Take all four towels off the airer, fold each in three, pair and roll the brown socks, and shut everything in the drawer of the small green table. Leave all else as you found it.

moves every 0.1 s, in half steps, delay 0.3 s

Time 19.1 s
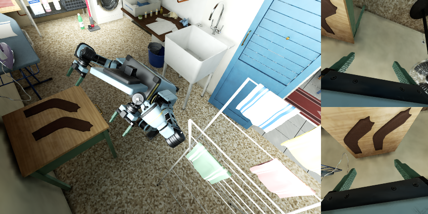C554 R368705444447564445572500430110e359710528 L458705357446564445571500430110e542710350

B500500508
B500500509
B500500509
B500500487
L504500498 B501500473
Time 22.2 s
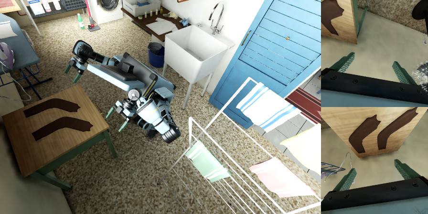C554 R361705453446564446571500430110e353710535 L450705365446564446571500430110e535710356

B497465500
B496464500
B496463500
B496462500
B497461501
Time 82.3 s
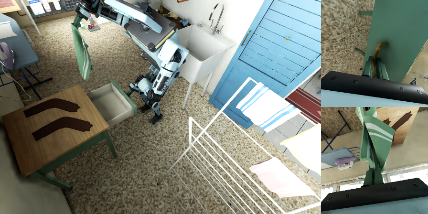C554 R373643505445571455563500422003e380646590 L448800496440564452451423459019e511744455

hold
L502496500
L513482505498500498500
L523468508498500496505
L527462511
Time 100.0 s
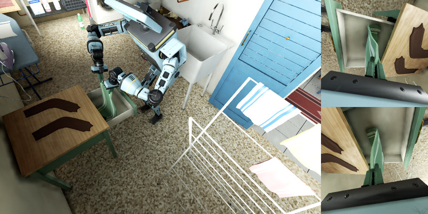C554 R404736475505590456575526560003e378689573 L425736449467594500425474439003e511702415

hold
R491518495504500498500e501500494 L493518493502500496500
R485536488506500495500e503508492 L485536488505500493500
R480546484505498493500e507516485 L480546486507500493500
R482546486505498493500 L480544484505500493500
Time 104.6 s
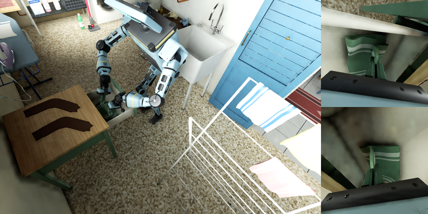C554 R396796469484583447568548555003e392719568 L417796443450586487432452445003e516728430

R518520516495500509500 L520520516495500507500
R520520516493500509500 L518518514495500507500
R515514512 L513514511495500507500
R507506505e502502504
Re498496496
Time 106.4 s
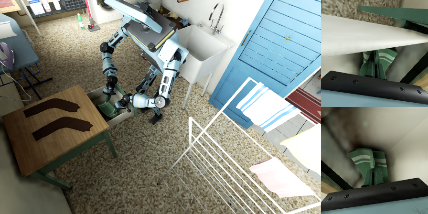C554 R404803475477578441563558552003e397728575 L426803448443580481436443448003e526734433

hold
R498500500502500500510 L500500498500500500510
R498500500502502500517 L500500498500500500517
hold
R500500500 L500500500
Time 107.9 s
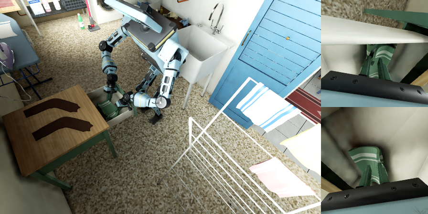C554 R407798478482582446567550554020e395726576 L430799450449584485433450446020e528732430

R502454502 L504454504
R504454502500500500503e484478502 L502454502
R504454502 L502454502
R502456504 L502456504
R502454502 L502456504
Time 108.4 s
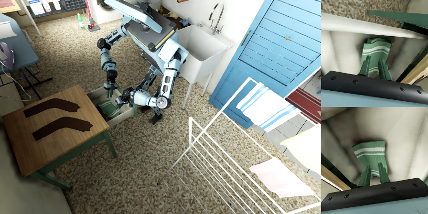C554 R410788480485584448569546556024e391721577 L433789452451586487432453444023e528728427

R504454502 L502454502500500500503
R504456502498500502503 L502454502498500502500
R504458504498500504500 L504456504498500504500
R504458504496500504500 L505458506496500504500
R504456502496500504500 L504458504496500504500
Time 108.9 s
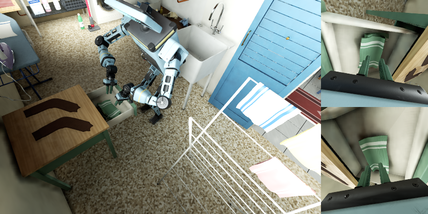C554 R411776481485584448569547556027e388716578 L434776453451586487432453445026e528724424

R504458504496500504500e490482499 L504458504496500504500e497484488
R504458504496500504500 L504458504496500504503
R504458504496500504500 L505458506
R506458503496500502503 L505458506496500502500
R504456502496500504500 L504456504496500504500
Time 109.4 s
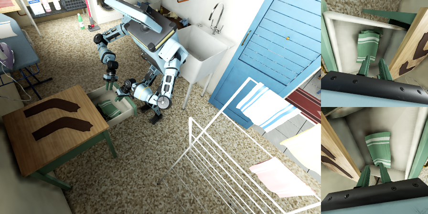C554 R412764482481582446566551554027e385712579 L435765454447584484434448446026e529721421

R504456502 L504456504496500504500
R506458503496500504500 L504458504496500504500
R506460503 L502462504496500504500
R502476502498500502500 L502476502
hold
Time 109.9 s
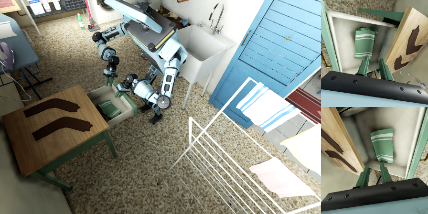C554 R414753483478579443564555553030e383709579 L436753455445581481436444448029e528718419

L500500500
R500500500
R498504498502500500493 L498504498502500498493
R487526487508502495500 L485526492505500493500
R475550476515504492487 L468550483509498487490
R469562471519504490500e505502469 L462562480510498485500
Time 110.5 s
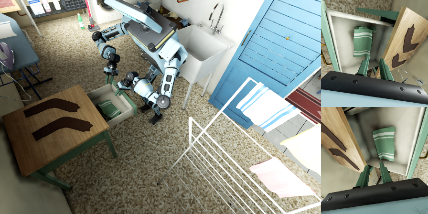C554 R414748483477578442564557552030e383707579 L437749455443580480436442449029e527717418

R467562471519504490494e506500465 L462562480512500485493
R467560473517504490500e508504465 L464560480512500483500
R469560473517504490493 L461560478510500483493
R469560473519504490500 L462560480510500485500
R471562473517504490500 L466560479510498485500
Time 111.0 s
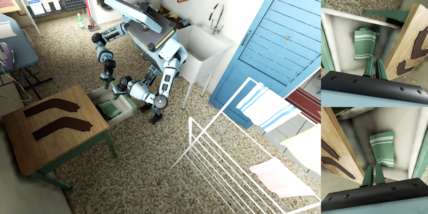C554 R408761477481587454569545557007e384708572 L429761451453587487431454444007e522719421

R482568484510504495500 L479566488
R494574497 L492574497502500498500
R502578504 L502578502
R502576502 L502576500e500520520
R500576500 L502578500e496520521
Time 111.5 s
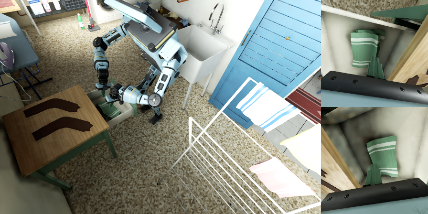C554 R400778471487594467574531560000e389712562 L420778446465594494426469440000e512721426

R500572500 L502572500
R500546502 L502546502
R500514500 L500514502
hold
hold
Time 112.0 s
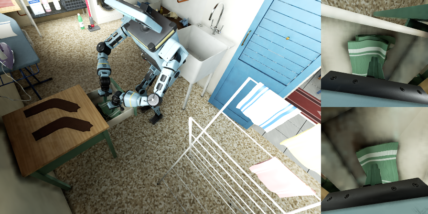C554 R400799471487594468574531559000e395721560 L420799446466594495426470440000e512728432

hold
R500502500 L500504498
R500506500 L500508498
R500510500500498500500 L500510500
R500510500 L500510500
R500510500 L500510500
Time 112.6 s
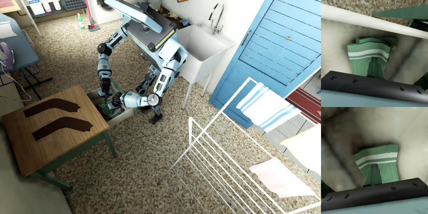C554 R400801471487594467574531559000e396722560 L420801446465594495426469440000e512729432

R500510500 L500508500
R500508500 L500508500
R500508500 L500510500
R500510500 L500510500
R500510500 L500510500
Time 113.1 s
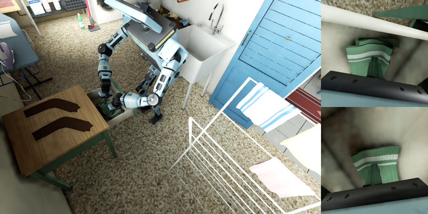C554 R400804471487594467574531560000e397723559 L420803446465594495426469440000e511729433

R500508500 L500510500
R500508500 L500510500
R500510500 L500508500
R500510500 L500508500
R500510500 L500510498
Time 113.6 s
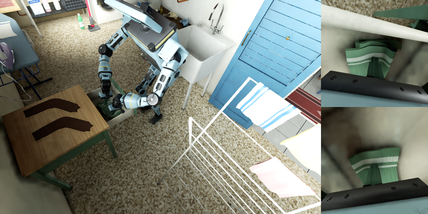C554 R400806471487594467574531560000e398724559 L420806446465594495426469440000e511730434

R500510500 L500510498
R500498500 L500498500
hold
hold
hold
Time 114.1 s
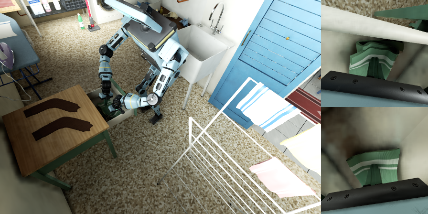C554 R400808471487594467574531560000e399725558 L420808446465594495426469440000e511731435

hold
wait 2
R496502498 L496500496
R493502495502500500500 L491500493
R491500491 L489500491
R489500491 L491502493
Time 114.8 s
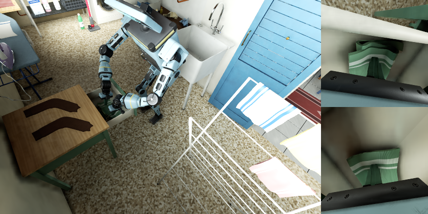C554 R400807471487594467574531560000e399724559 L420808446465594495426469440000e511731435

R489502493 L491502493
R491502493 L491500493
R491502491 L489500493
R491502491 L491502493498500498500
R491502493 L491502493
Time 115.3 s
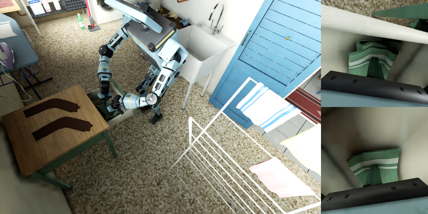C554 R398808469487594468574530560000e399724557 L418808444465594495426469440000e509730436

R491502493 L491502493
L493500495
R498502498
hold
hold
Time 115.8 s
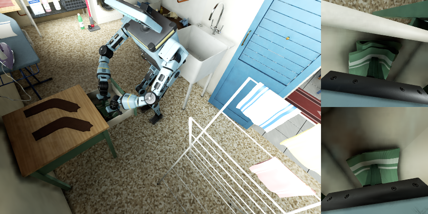C554 R396808467487594468574530560000e400724555 L415808443466594494426469440000e506730437

R511462509 L511462509
R522422518 L522422518
R526404521 L526404519
R524406522498500502510e463464530 L526406521500500502510
R512404519491500509506 L518406514493500511506
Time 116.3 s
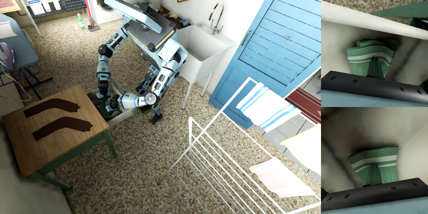C554 R397802468487594468574530560000e399723556 L417802444466594494426469440000e507729435

R500404520484500518500 L509404509486500520500
R494404521480500524503 L507404507482500522500e525480473
R494402519480500524508 L507404505480500524508e520480476
R494402519480498524500 L507404505480500524500e518482482
R492402519480498524500 L507404507480500524503e513484487
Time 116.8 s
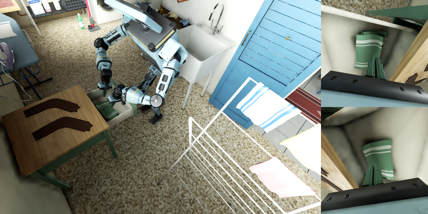C554 R401777474479589460570542557002e389714567 L422776448457589487430458443002e516724426

R492402521480500524500 L507402507480498524500
R494406519478500524504 L507408505480498524500
R495424509479500526500 L500424502479498526500
R496444498479500528500e498496504 L496444498477500527504
R495454494477502529500e500500498 L496454496477500527500
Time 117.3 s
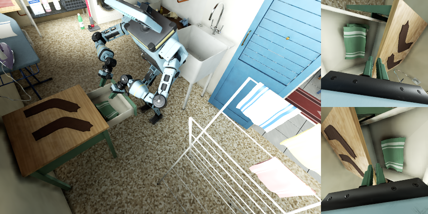C554 R399750480460573445557567547014e383707577 L424750450438573472443433452012e521719421

R495454494477502529504 L496456496475498529500
R497452494477502529500 L496454498475498529500
R499452494477500529500 L494452501477498529504
R500452496477500529500 L496452498477498529500e500500502
R500454498477502529503 L496454498477500527500
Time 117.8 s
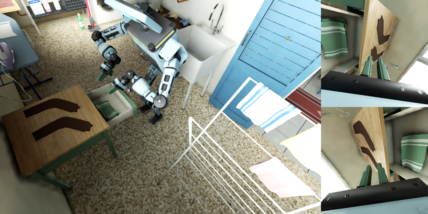C554 R398735480444548432537588531018e382706579 L423735449423547458463412469016e522719421

R500452496477502529500 L496452498477500527500
R500452496477500529500 L498452500477498529503
R500452498477500529500e499500494 L500452500475498529500
R500452500477502529504e499498492 L500452502475498527500
R500452498477502529500e501500492 L498450500477498529500
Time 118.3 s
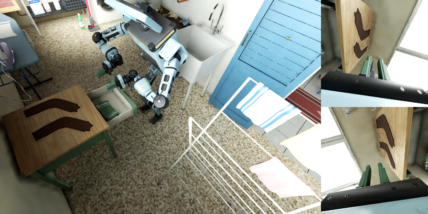C554 R398722479434516426512599510021e384708578 L422722449415516450488401489023e523720421

R502454500477502529500e501502494 L500452502477498529500
R509464505477500529500e504506496 L505464508477500527500
R513472509477500527500e504508496 L511472511477500527503
R515478510477500527500 L513478513479500526500
R515480510479500526500 L515480512479500526500
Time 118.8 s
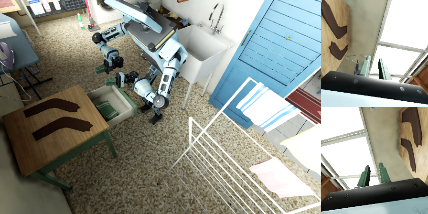C554 R398709479434482427486598489025e384709576 L422709449416482449514402511023e522721422

R515478512479500526500 L515480512477500527500e498502502
R515478512479500526500 L515480512477500527500e494500503
R517480512477500527500 L516480514479500526500e492500503
R517480512477498527500 L516480514479500526500
R518480514479498526500 L516480514479500526500
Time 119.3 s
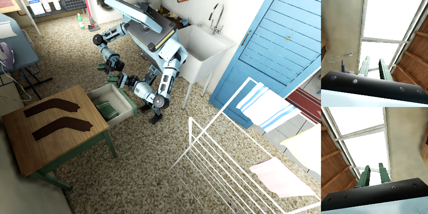C554 R402703482442452434462587469025e385711575 L426703453424452456537413531026e523723423

R518480514479500526503e501498488 L516480514479500526503
R518482514479500526500e500496484 L518482516477500527500
R518482514477500527500 L518482516477500527500
R520482514477500527500e505508493 L518482516479500526500
R517482512480500524500e508514499 L516482514481500526500
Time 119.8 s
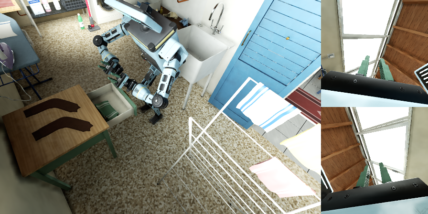C554 R407697486458427447443567453028e386712573 L431697457440427468557432547029e521723424

R511490509488500515500e506510503 L509490509488500515500
L504496504494500505500
hold
hold
hold
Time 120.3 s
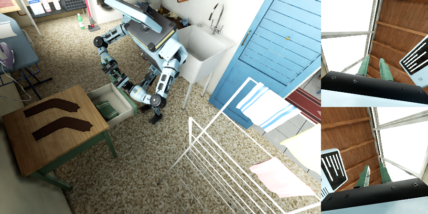C554 R411694489473412460432547443028e387713571 L434694460455413481568453556029e518722424

hold
B499501500
B497502500
B496502500
L500500500 B495502500
B495503500
B494504500
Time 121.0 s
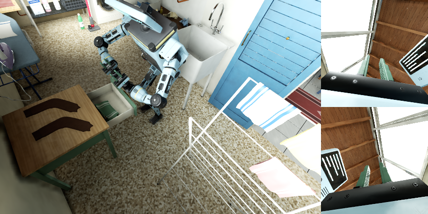C554 R412694489473412460432547443028e388713571 L435694460455413481568453556029e518722424

B493504500
B493504500
B492505500
B491505500
B491505500
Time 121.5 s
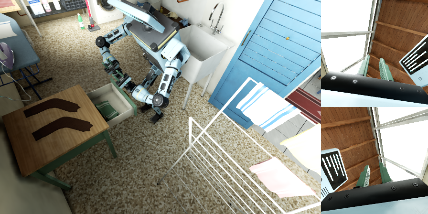C554 R415694490473412460432547443028e391713572 L439694461455413481568453556029e522722425

B491505500
B491506500
B491506500
B491505500
B491505500
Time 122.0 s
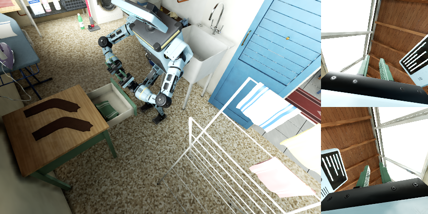C554 R421694491473412460432547443028e397713573 L444694462455413481568453556029e527722426

B492505499
B492505499
B493504500
B493504500
B494503500
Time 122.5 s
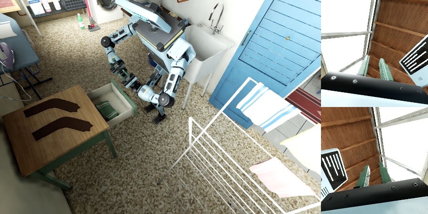C554 R426694491473412460432547443028e402713574 L450694463455413481568453556029e532722427

B495503500
B496503500
B497502500
B497501500
hold
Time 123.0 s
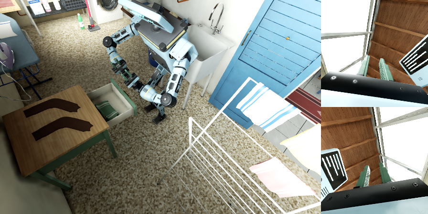C554 R430694492473412460432547443028e406713574 L453694463455413481568453556029e536722427

hold
hold
hold
hold
hold
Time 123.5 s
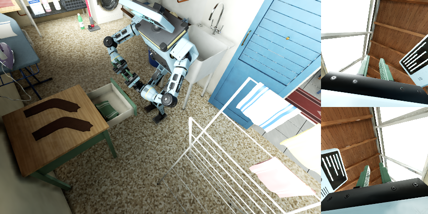C554 R431694492473412460432547443028e407713575 L454694463455413481568453556029e538722428

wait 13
B501500505
B503499515
B506499528
B508498540
B510498551
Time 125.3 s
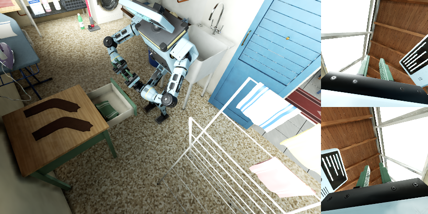C554 R431694492473412460432547443028e407713574 L455694463455413481568453556029e538722427

B512497560
B514497568
B515497573
B516497576
B516497577
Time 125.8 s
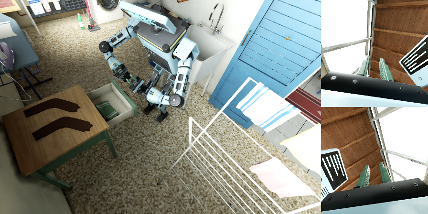C554 R438694474480412456442547433028e401713552 L466694449459413474558453567029e554722428

B515497575
B514497572
B513498566
B512498558
B510498549
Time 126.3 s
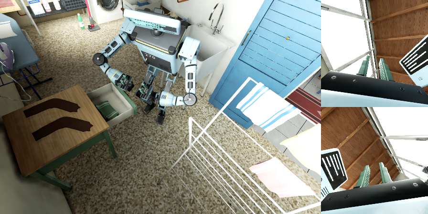C554 R456694446493412452463547420028e399713510 L489694430468413464537453580029e580722434

B508498538
B505498526
B503499513
hold
hold
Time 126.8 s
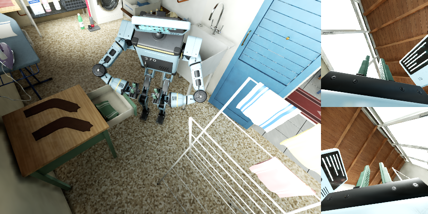C554 R474694429503412452481547414028e405713481 L510694421476413458520453586029e598722443

hold
hold
hold
R497498492514494497500 L526500495499486494500
R494498485529488491503 L552498493499472488500
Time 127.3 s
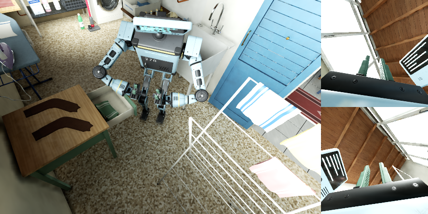C554 R476694428504412452482547413028e406713477 L512694420477413457518453586029e600722444

R494496483535486490500 L561498492501468486500
R496498482535486490500 L561498490501468486500
R494498483535488490500e479482508 L561498490499466486500e548484515
R496500482535486490500e479478506 L561498490499466488500e546482515
R496500482533486490500e477478508 L561498490501468488500e544484518
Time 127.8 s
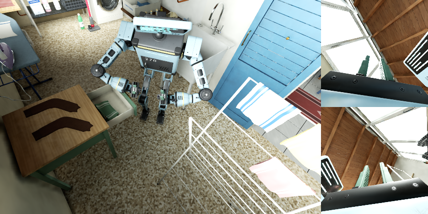C554 R475693425505424436492564424031e403712480 L523693419478415453498452588029e608721447

R494500485533486490503e477480510 L561498492501468488500e544484521
R496498484535486490500e475476511 L561498492499468486500e542484522
R496498484535486490504e477474510 L561496492499466486500e540482522
R497500486535486490500e477472510 L561498490499466488500e539480522
R497500486533486490500e477468510 L559498490501468488500
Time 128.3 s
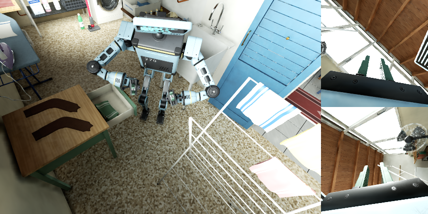C554 R474693420508447415508585448034e396707482 L539693416483417447465455582029e621716452

R497500486533488490500e477466510 L561498492501468486500
R497500486535488490500e477462510 L561498492499466486500
R497500488535486490500e477458510 L561498492499466488500
R497502488535486488503e475454511 L561498492501468488500
R497500488535486488500e477454512 L561496492501468486500
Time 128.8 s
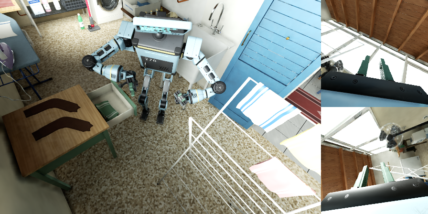C554 R473693416516475404521595479036e390699485 L556692413489419443436462567029e632711458

R497498488535486490500 L561496492499468486500
R497500490535486490500 L561498492499466488500
R497500490535486490503 L561498492501466488500
R497502490535486490500 L561498492501468488500
R499500492535486490500 L561496492499468486500
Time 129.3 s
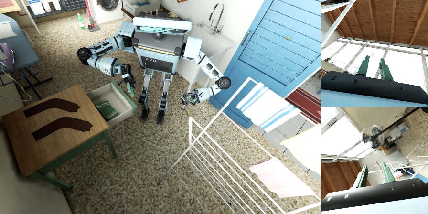C554 R473693413528505404531594514039e384687488 L572691411497419441415472544029e640704464

R499500492535486490500 L561498492499468486500
R497500492535486490500 L562498494501466488500
R497500494535486490500e497444508 L562496494501466488500
R497498494535486490503 L562496494501468486500
R497498494535486490500 L561498492501468486500
